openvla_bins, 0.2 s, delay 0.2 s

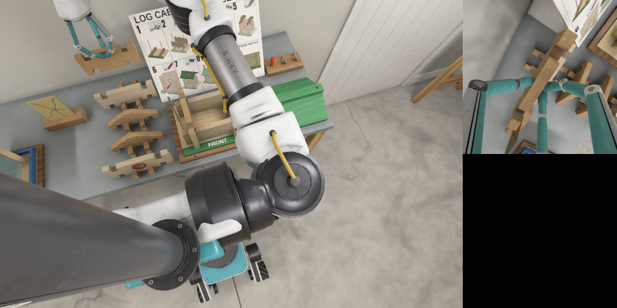R -398 -319 760, 2 36 93, 31 88 -35, 10, tips 0 -17 198, 3 8 196, -4 8 196. Base. Camera 792, -3 -36 -93

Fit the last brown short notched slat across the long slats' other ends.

141 121 102 129 123 115 30 128 128 128 128 128 128 128 128 128 128 128 128
